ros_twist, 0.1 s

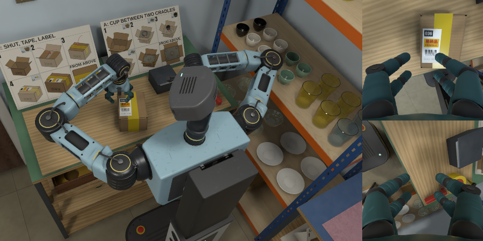R 386 -177 222, 25 -9 -96, 91 -32 26, 42, tips 18 -29 131, 19 29 131, -19 29 131, -19 -29 131. L 473 84 206, 16 -5 -99, -33 -94 0, 40, tips 18 28 131, 19 -28 131, -19 -29 131, -19 29 131. Base. Camera -367 389 1278, 47 -37 -80, -47 -87 12

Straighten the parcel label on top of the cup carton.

right_twist: {linear: {x: 0.000, y: 0.000, z: 0.000}, angular: {x: 0.00, y: 0.00, z: 0.00}}
right_gripper: {position: 0.042}
right_thumb: {thumb_x: 0.000, thumb_y: 0.000, thumb_z: 0.000}
right_index: {index_x: 0.000, index_y: 0.000, index_z: 0.000}
right_middle: {middle_x: 0.000, middle_y: 0.000, middle_z: 0.000}
right_ring: {ring_x: 0.000, ring_y: 0.000, ring_z: 0.000}
left_twist: {linear: {x: 0.009, y: 0.022, z: 0.039}, angular: {x: 0.00, y: 0.00, z: 0.00}}
left_gripper: {position: 0.040}
left_thumb: {thumb_x: 0.000, thumb_y: 0.000, thumb_z: 0.000}
left_index: {index_x: 0.000, index_y: 0.000, index_z: 0.000}
left_middle: {middle_x: 0.000, middle_y: 0.000, middle_z: 0.000}
left_ring: {ring_x: 0.000, ring_y: 0.000, ring_z: 0.000}
cmd_vel: {linear: {x: 0.000, y: 0.000}, angular: {z: 0.00}}
